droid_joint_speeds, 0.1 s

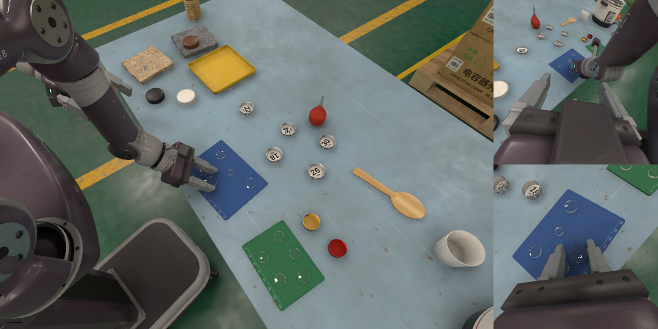R joints -36 32 62 89 -98 42 4, 368 -149 21, 43 -50 -75, -76 -66 1, 43. L joints 21 14 48 128 -83 -65 -3, 307 68 198, 34 -83 -44, -89 -44 13, 94. Torso joints 748. Camera 233 -453 627, 33 38 -87, 69 -72 -5

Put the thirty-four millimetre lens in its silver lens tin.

[0.00, 0.00, 0.00, 0.00, 0.00, 0.00, 0.00, 0.63, 0.00, 0.00, 0.00, 0.00, 0.00, 0.00, 0.00, 0.00, 0.000]
